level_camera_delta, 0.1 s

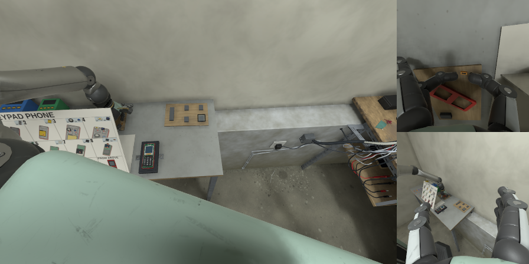R 387 199 167, -71 15 68, 69 -2 72, 126, tips 0 -75 145, 23 74 147, 0 74 147, -23 74 147. L -380 740 477, 1 100 7, -13 7 -99, 17, tips 0 19 129, 23 -102 130, 0 -16 130, -23 -103 129. Base. Head 19 60. Camera 752, 0 87 50, 100 0 0

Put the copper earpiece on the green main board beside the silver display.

R500500500500500500500 L500505500500500500501t500500500i500498498m500500500r500500500 B500500500
